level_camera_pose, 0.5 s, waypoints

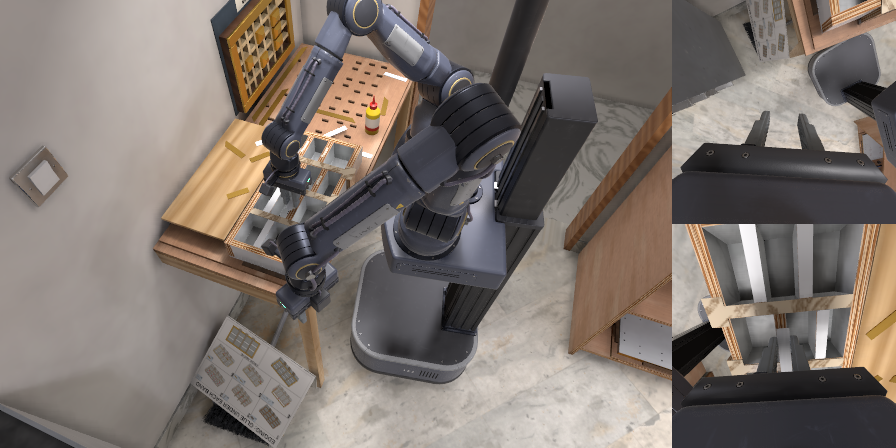R -132 940 717, 0 100 0, -93 0 37, 17. L -62 827 362, 0 100 1, 72 -1 69, 40. Base. Camera 1879, -1 83 56, 100 2 0
R467735429500600500407500537017 L485707340500600501572499569040 B500500500

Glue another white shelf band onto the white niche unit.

R467738425500600500407500537011 L485707341
